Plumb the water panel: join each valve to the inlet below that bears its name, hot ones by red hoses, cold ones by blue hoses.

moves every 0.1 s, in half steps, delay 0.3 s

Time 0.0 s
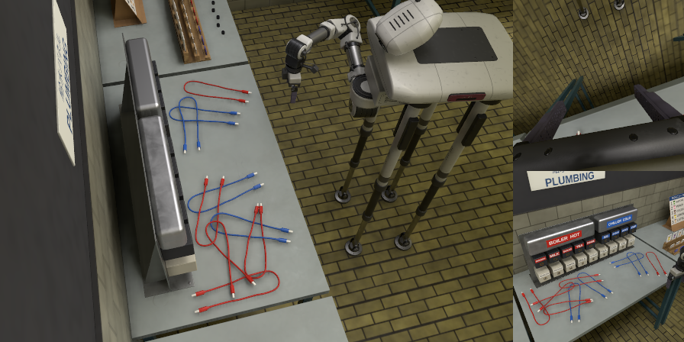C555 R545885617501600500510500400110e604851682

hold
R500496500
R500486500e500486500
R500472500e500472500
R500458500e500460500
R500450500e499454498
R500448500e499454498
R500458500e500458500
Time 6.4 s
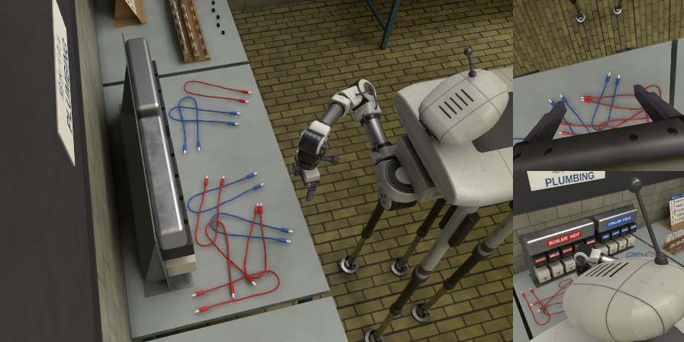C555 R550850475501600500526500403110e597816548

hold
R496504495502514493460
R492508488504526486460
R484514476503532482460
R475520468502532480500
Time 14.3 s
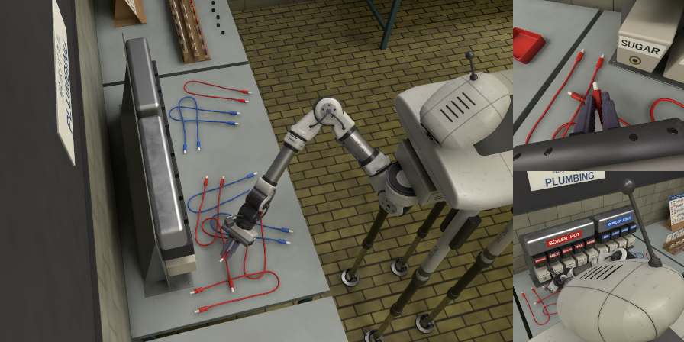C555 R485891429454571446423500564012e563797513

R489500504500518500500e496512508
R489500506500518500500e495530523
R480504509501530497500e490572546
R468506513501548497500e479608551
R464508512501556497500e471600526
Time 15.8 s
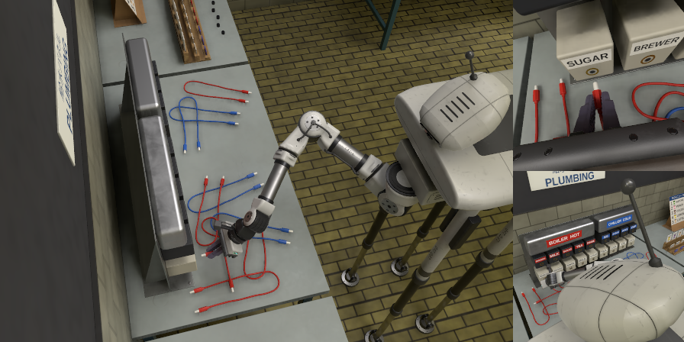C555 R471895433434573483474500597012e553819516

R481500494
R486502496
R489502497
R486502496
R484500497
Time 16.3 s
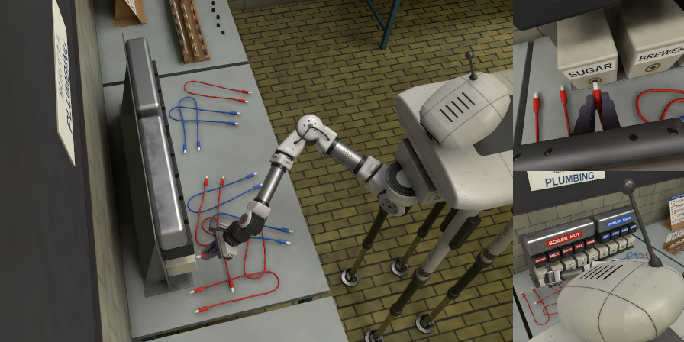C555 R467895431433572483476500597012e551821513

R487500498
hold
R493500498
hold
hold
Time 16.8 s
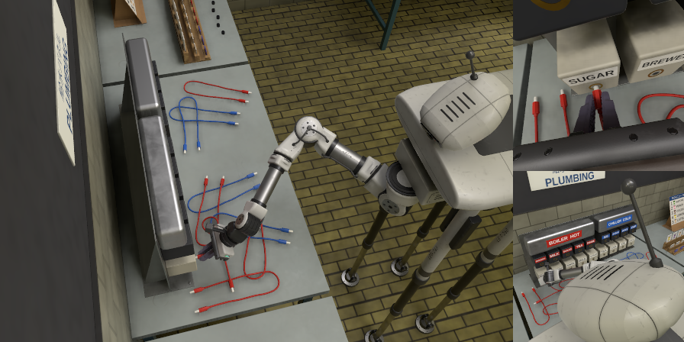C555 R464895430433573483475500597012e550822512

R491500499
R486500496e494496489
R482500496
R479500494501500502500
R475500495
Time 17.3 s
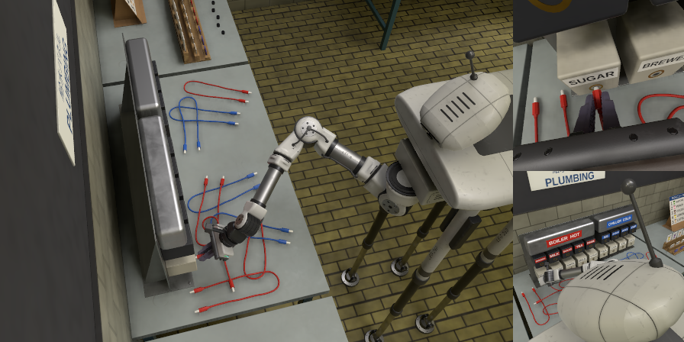C555 R464895430434573483476500597012e550821511

R473500494
R470500493
R470500493
R466500492
R461500492
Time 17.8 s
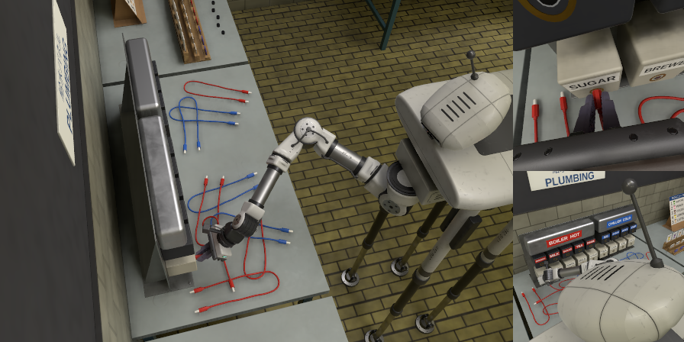C555 R463895430435574484476500597012e549821509

R496506499500500500500
R496504499499500503500
hold
hold
hold
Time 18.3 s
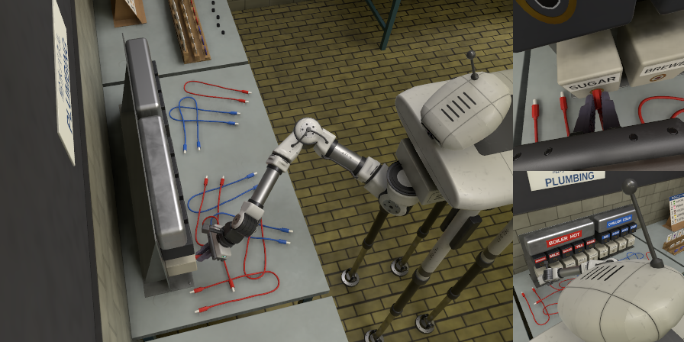C555 R463895430434574484476500597012e549821510

hold
R495502497501500502500
R497500499499500504500
R502500499
R503500501
hold
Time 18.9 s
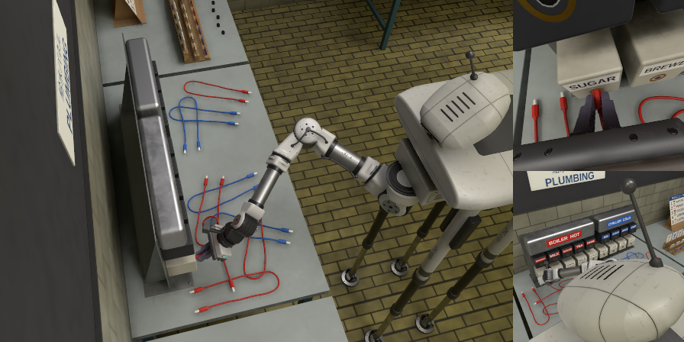C555 R463895430433573483476500597012e549821510

hold
R503500501500500500518
hold
hold
hold
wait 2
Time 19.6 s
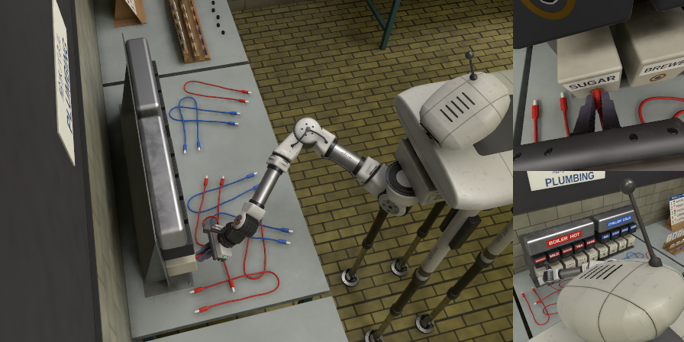C555 R463895430433572483476500597028e549822511

R508490504
R519470513
R526458527500510500500
R526456540499526498500
R519462557499540498500e514494516
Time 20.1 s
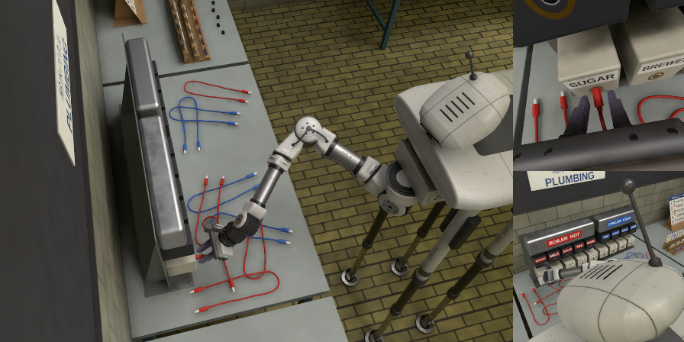C555 R465893431433572483476500597030e551820512

R512468574499552498500e512498517
R506474595499558498500
R500478609499560498500
R495486618499560498500
R491492619499556498500
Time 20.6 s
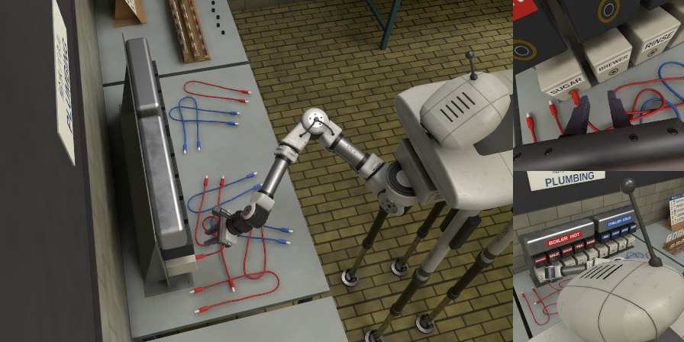C555 R469883447432573508512500599030e555816517

R488498618499554498500e508494506
R486502618499554498500
R486506618499554498500
R488510616499554498500
R486514612499558498500
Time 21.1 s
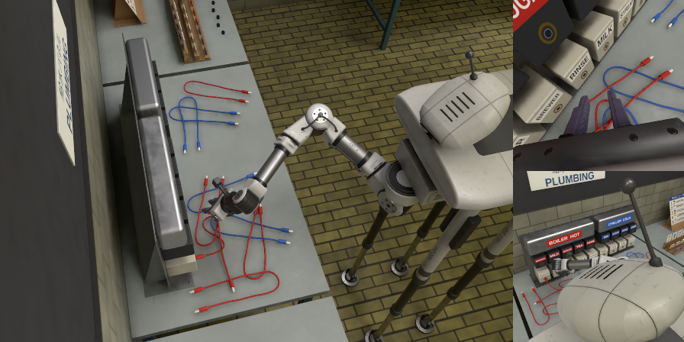C555 R466881481448575541562501578030e558814519

R486520606499562498500
R488528592498562501500
R490536573498558501500
R495546550500550500500e464536461
R497552528500540500500e469534462
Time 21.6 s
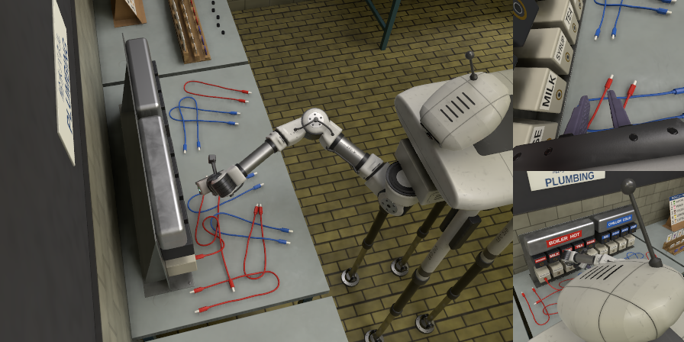C555 R463886505474576559591500541030e554821517

R499550515500526500500
R500542506500514500500
R499528504500506500500
R498512501
hold
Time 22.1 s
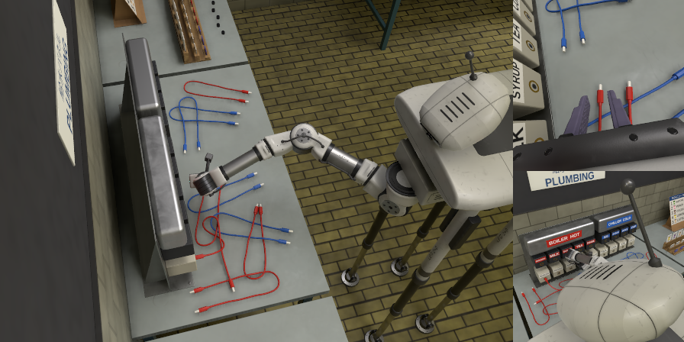C555 R462899513494577564600500510030e547830510

hold
hold
R499516509
R495534516
R493542517
R493538511
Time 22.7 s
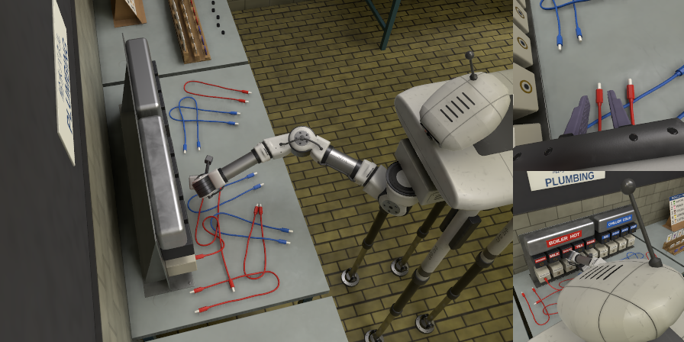C555 R462899513494577564600500509030e547832509

R497532505
R501524504
R501512502
R500504500
hold
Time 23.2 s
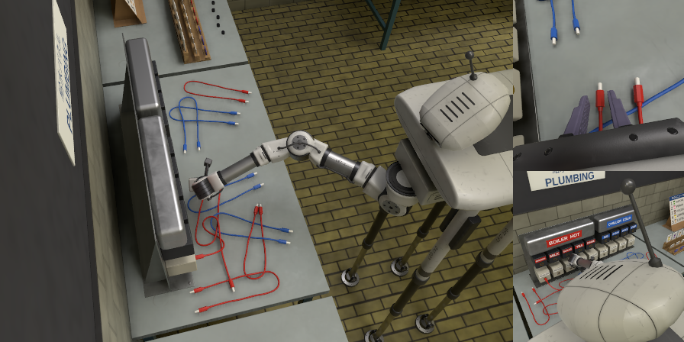C555 R461909516494577564600500509030e546837509

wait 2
R500504500
R500508500
R500510500
R500510500
R500510500
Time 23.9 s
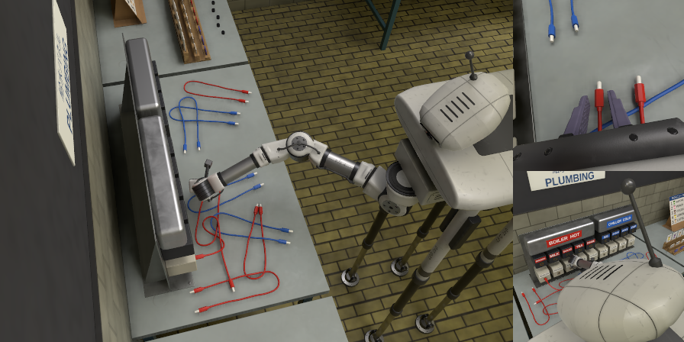C555 R461910517494577564600500509030e546838509

R500500500
hold
hold
hold
hold
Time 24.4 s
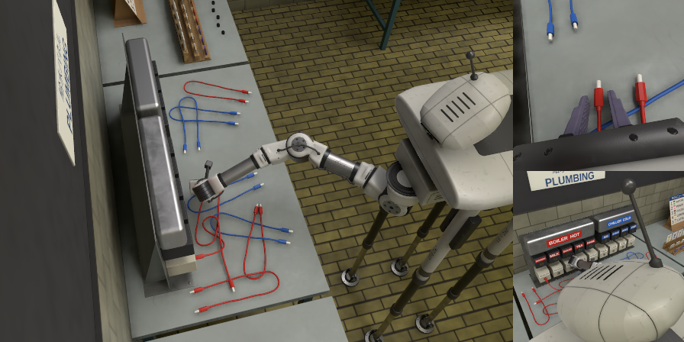C555 R461911517494577564600500509030e545838509

hold
R500500500500500500470
hold
hold
hold
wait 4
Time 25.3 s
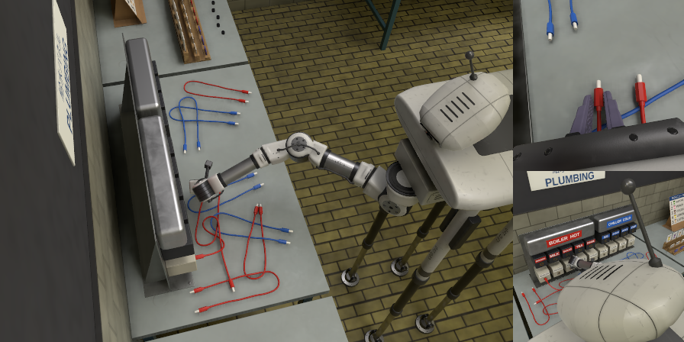C555 R461911517494577564600500509013e546838509

R500492500
R502468499
R501444496501494502500
R501428491501480502500
R501424485500466500500
R503426476502452499500
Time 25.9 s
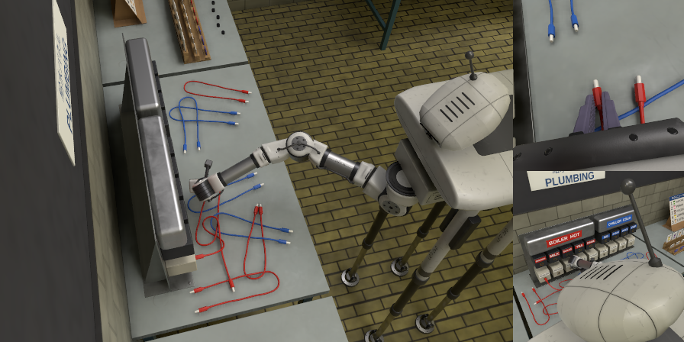C555 R461907516494577564600500510012e547835510

R503434465502442499500
R506446454502436499500
R506456448500434500500
R506472441500432500500
R507482437500432500500
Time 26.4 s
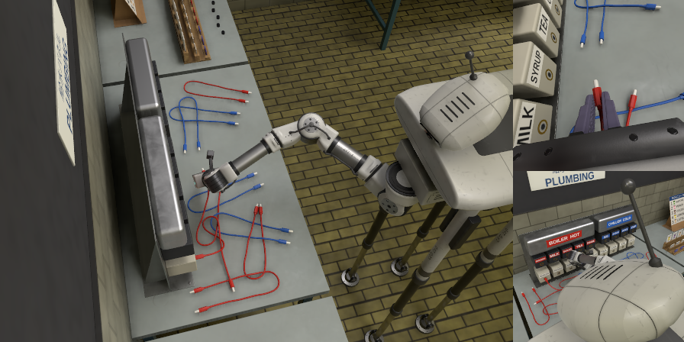C555 R462889510469576558588500547012e557819521

R506492435500432500500
R506502435500432500500e537522542
R502510436501432502500e533540544
R498518442501432502500e529538537
R494522449501434502500
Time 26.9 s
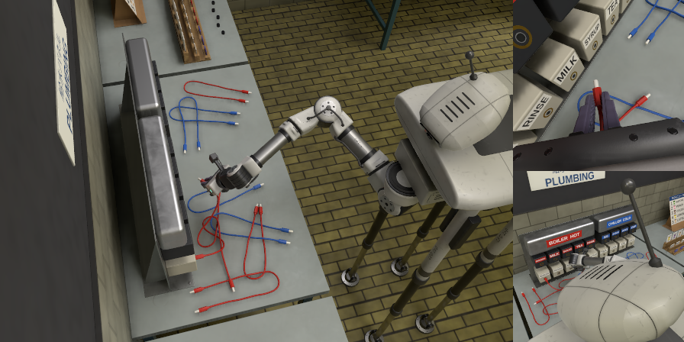C555 R464883493440575526540500592012e569815531

R491526459500438500500
R486530469500446500500
R484534478501458502500
R482534485501474502500
R484528490
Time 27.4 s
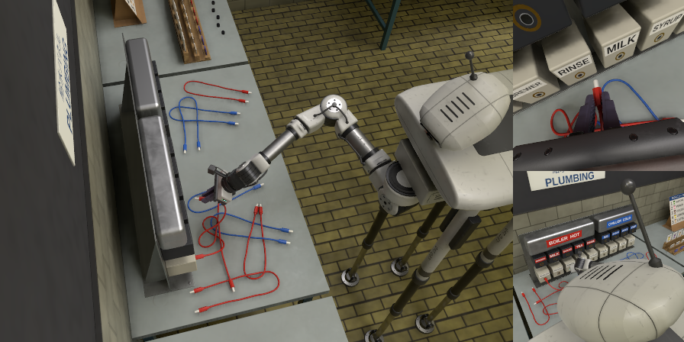C555 R462889480434574490485500599012e573823537

hold
R497504499
hold
hold
R492502494498498501500
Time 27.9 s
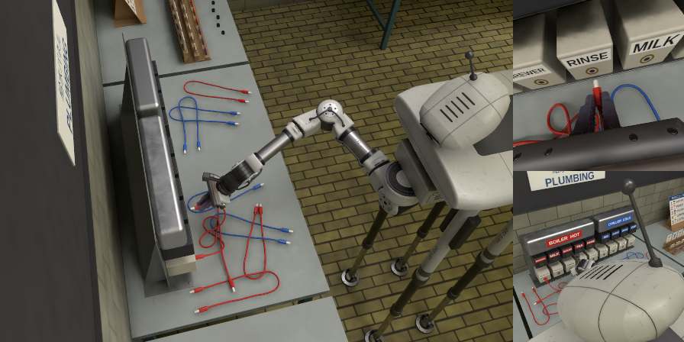C555 R459894478435574482474500597012e571828536

R484502489499498503500
R479500488
R481500494
R486500496
R489502497
R486502496
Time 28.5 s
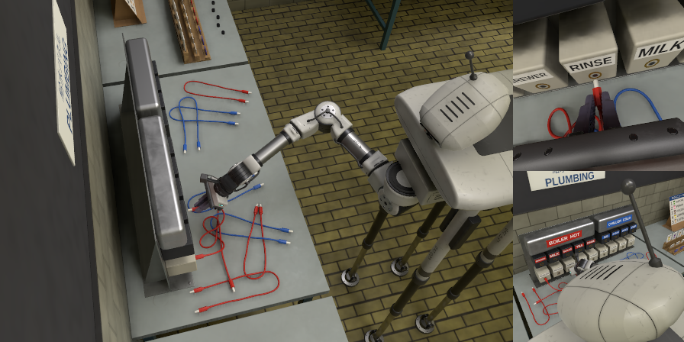C555 R455894476434573481473500596012e568829534

R482502496
R484502495
hold
hold
hold
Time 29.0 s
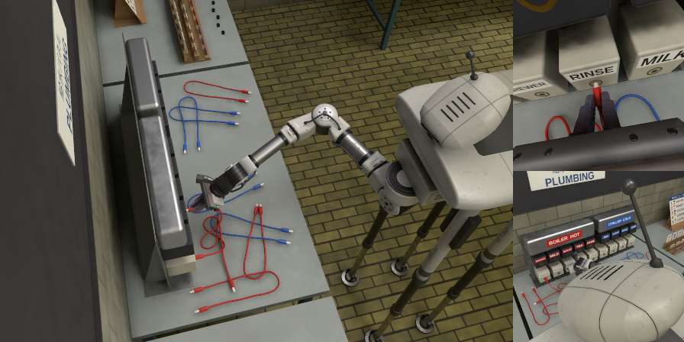C555 R453894476434573482473500596012e566830533

hold
R491502497
R485502494
R481502494
R477502493
R475502494
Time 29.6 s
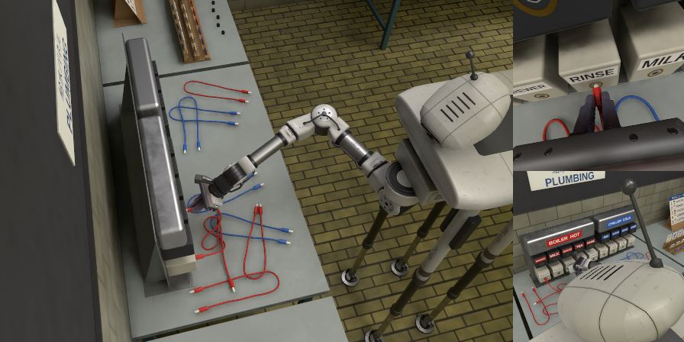C555 R452894476435574482474500596012e566830532

R472502492
R472502492
R470502491
R465502490
R460502488
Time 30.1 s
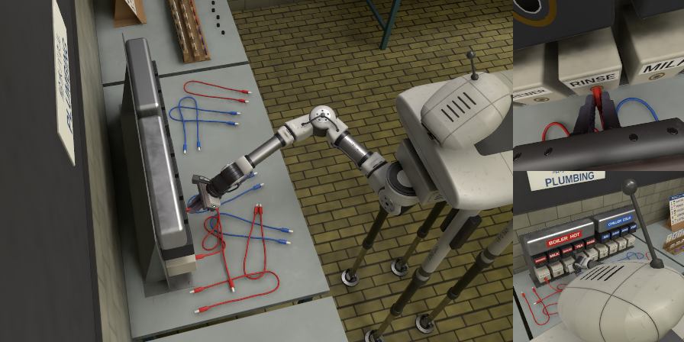C555 R451894475436575482473501596012e564830531

R456502487
R496508499500500500500
hold
hold
hold
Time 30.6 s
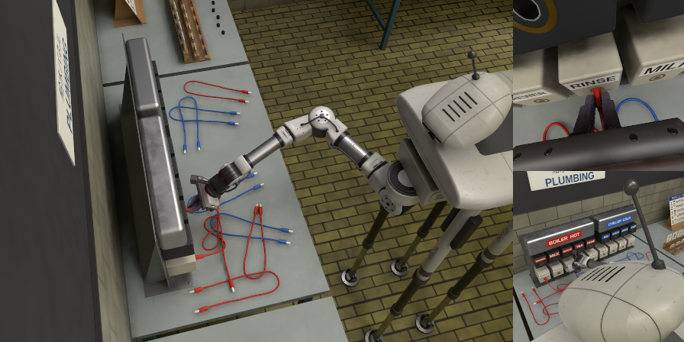C555 R450894475437576482473501596012e563830530

hold
hold
R502508499
R506508500
hold
R507506502
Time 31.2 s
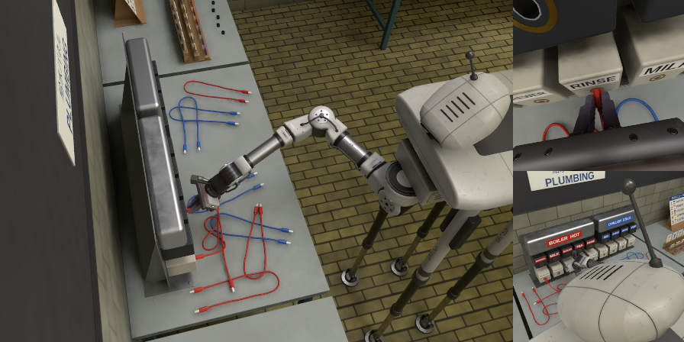C555 R450894475437575482473500596012e564830530

hold
hold
R500500500500500500500
hold
hold
hold
R500500500500500500518
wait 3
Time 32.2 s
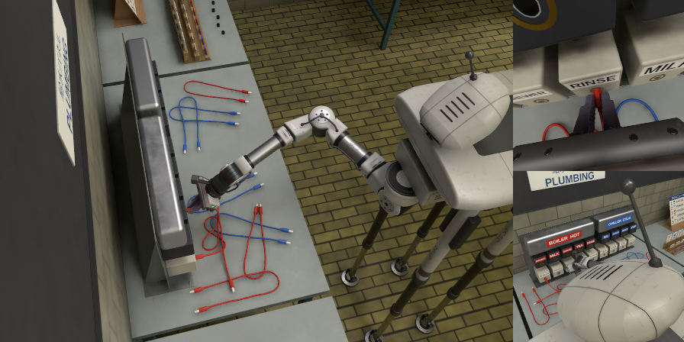C555 R450894475436575482473501596012e564830531

hold
hold
R509494503501500497500
R528480508501502497500
R544464511501510497500
R550460511499524498500
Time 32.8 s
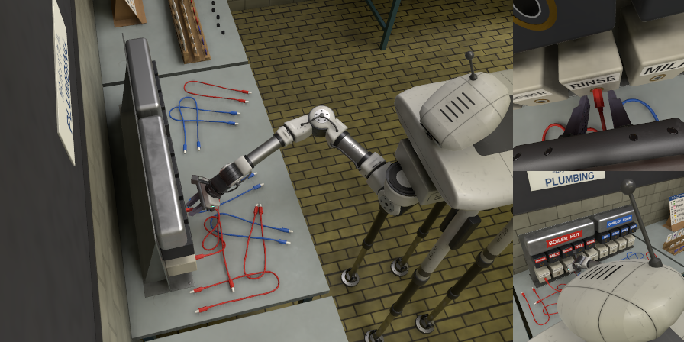C555 R451894475436575482473501596030e564829531

R551464508500540500500
R556472509500554500500
R562474509499562498500
R569478511497566499500
R575484509500568500500e491496492
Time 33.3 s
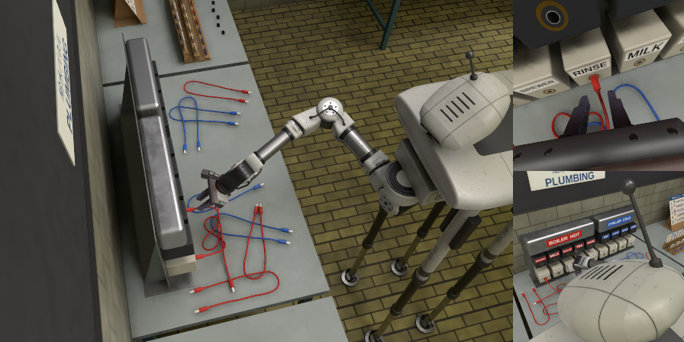C555 R462886478435576496494500600030e571819533

R581492509500570500500
R582498507499570498500
R582502507499570498500
R582508505497570499500
R578514506497570499500
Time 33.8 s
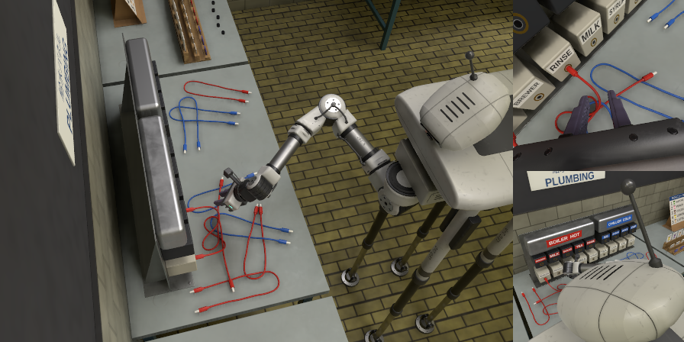C555 R483882481446576536556501583030e568815530

R573518503499570496500e467496464
R566522503499570496500e467498464
R558526502499570498500e467514471
R549536501497568499500e470516474
R536544501497560499500e472504467
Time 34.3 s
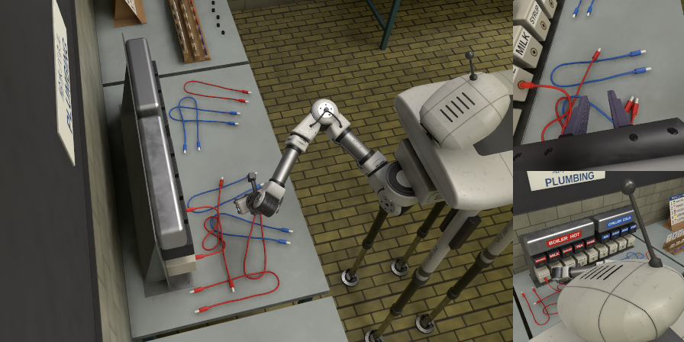C555 R501884482473577558591501541030e561815523

R525550500499552498500e475504470
R515550499500540500500e479520482
R508546499498524501500e486520490
R504534501498512501500e491510492
R502518499e496498493
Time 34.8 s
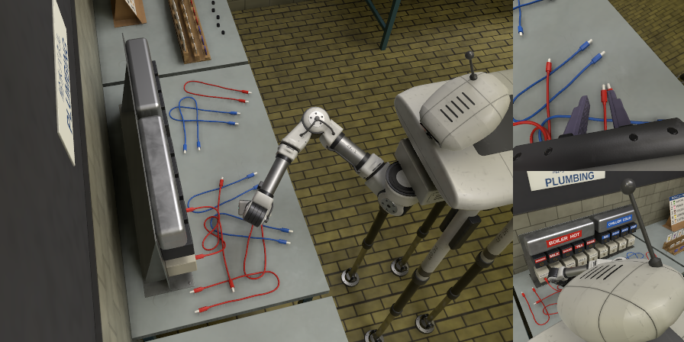C555 R511894483507577563599500489030e554818516

hold
hold
hold
R494516496501498497484
R489534491
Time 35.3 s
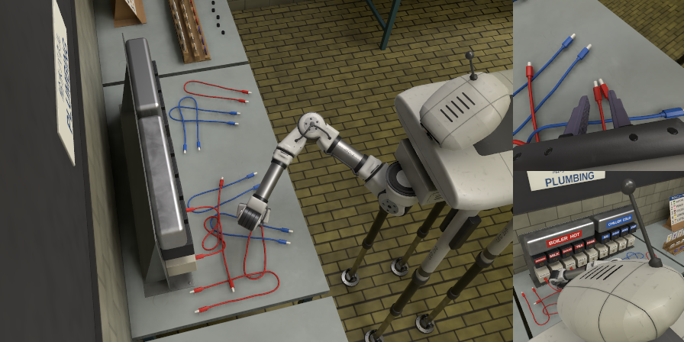C555 R512900482512578562598501481030e553819515

R489544491
R494540494502500499500
R497532497
R499524498500500500509
R500512500
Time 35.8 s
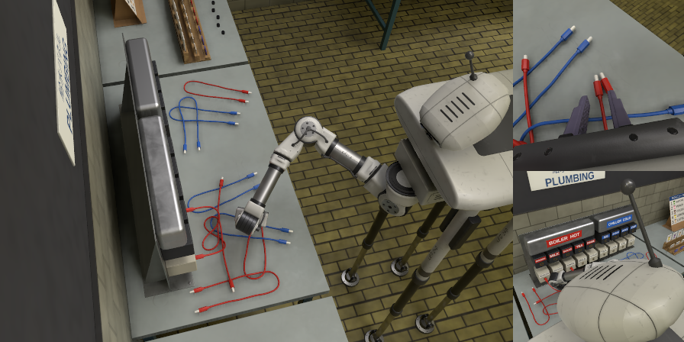C555 R510908481513577563598499481014e549824512

R500504500
hold
hold
hold
hold
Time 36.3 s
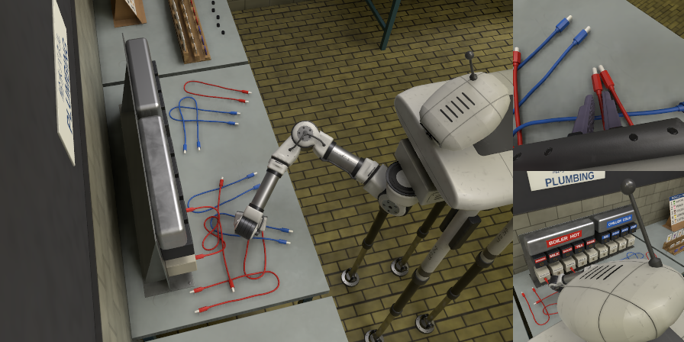C555 R510911481513577563598499481017e549826511

R501500502
R501500504
R503500508
R504500513
R504500520
R506500523
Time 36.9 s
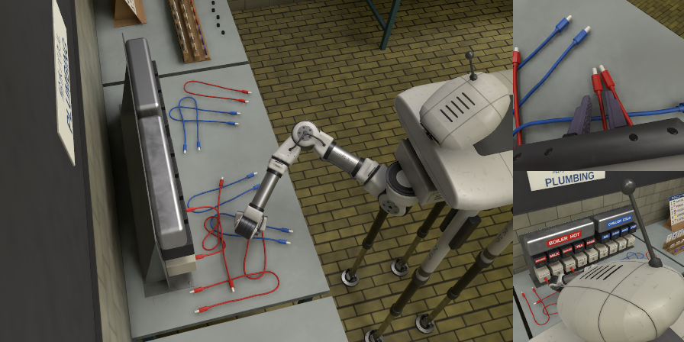C555 R510911481513577563598499481023e549826512

R506502523
R504504520
R502504512
R501504508502500499500
hold
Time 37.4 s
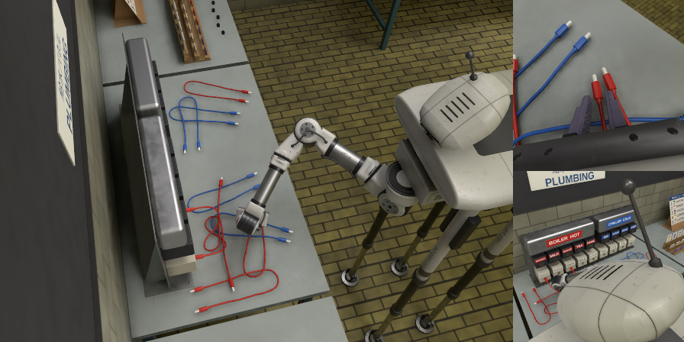C555 R511911486512577563598500481023e551825515

hold
hold
hold
hold
R501504504500500500500
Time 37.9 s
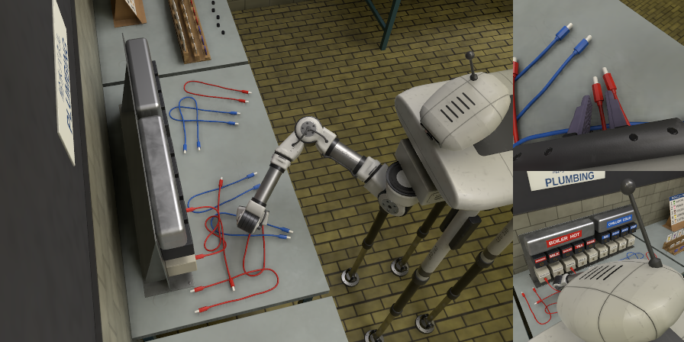C555 R511911487512577563598500482023e552825515

R500504506
R501502510
R502502514
R502502514
hold
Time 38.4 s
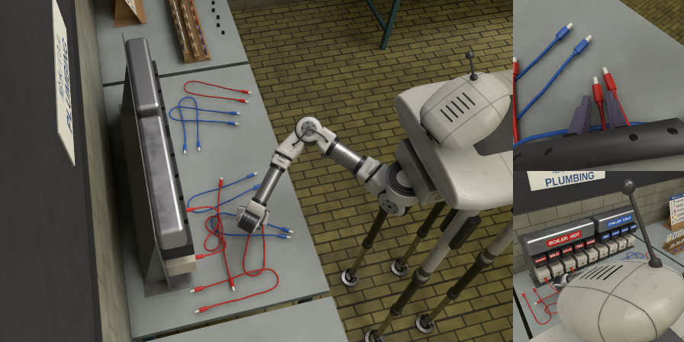C555 R511911487512577563598500482023e552825516

hold
hold
hold
hold
hold
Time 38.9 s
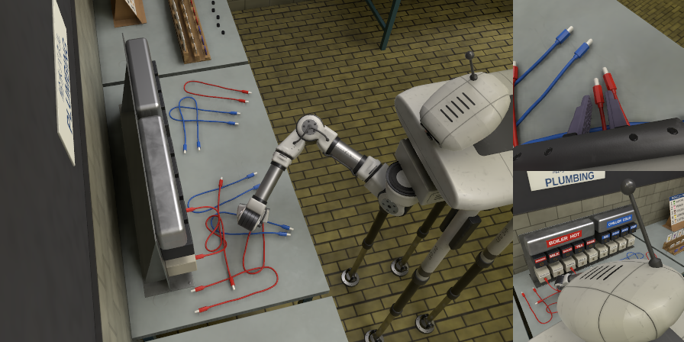C555 R511911489512577563598500482023e553824517

hold
R500502500500500500477
hold
hold
hold
hold
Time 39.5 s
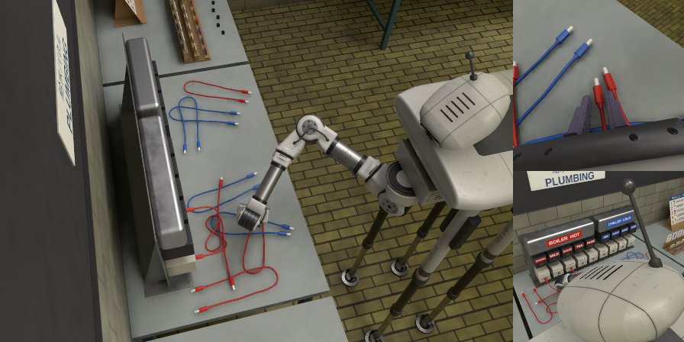C555 R511911489512577563598500482023e553824517

hold
hold
hold
R500476500
R497450499500498500500
R494430494500488500500
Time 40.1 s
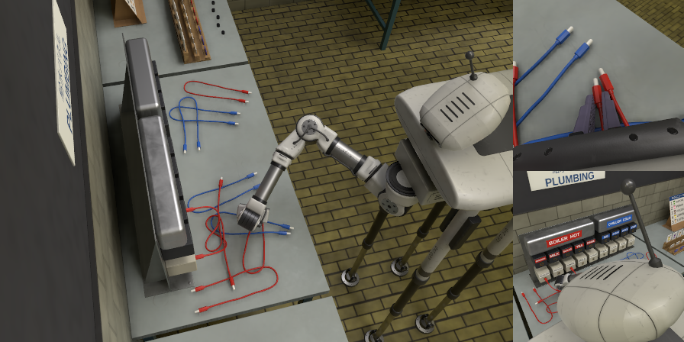C555 R511911489512577563598500482012e553824517

R488424489502474499500
R482428485504460501500
R477436482504450501500
R469446476504442501500
R463454470502438499500e519484513
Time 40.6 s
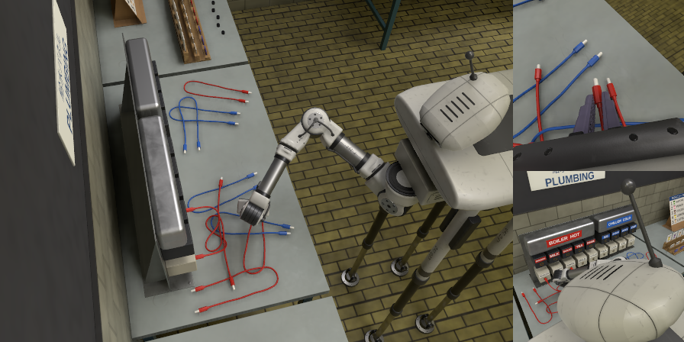C555 R509893487498576565600500503012e556813517

R456466464503436501500e514508523
R451478461503436501500e511522526
R448486456505434503500e508526525
R447492454503434503500e509536528
R445498453503436503500e508542531
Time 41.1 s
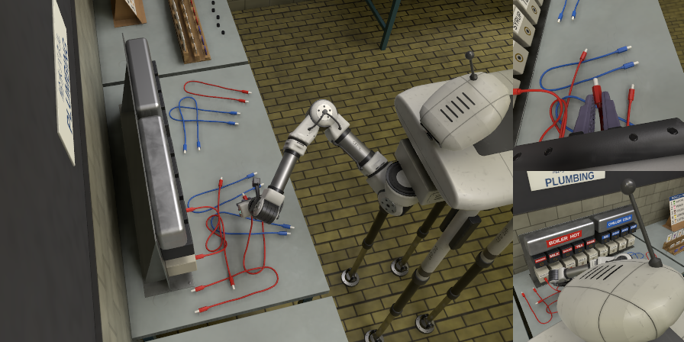C555 R499884479466574558586500551012e561809520

R443502454503436503500e511530528
R443508454503434503500
R445512455501434504500
R446512459501434502500
R448512463501436502500
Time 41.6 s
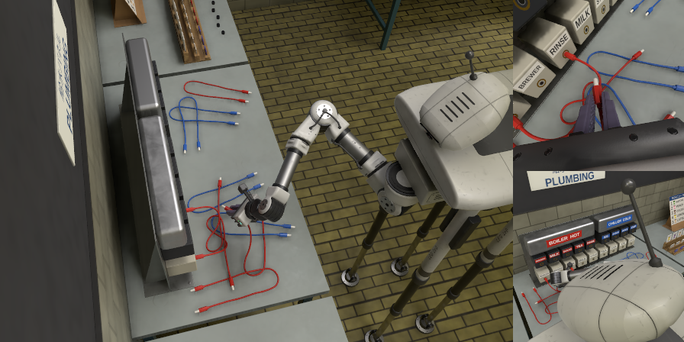C555 R483884466436572527538499592012e563817526

R451516468499440503500
R458522474499444503500
R461528479499454503500e502516506
R465532484499466503500
R470532487500480500500
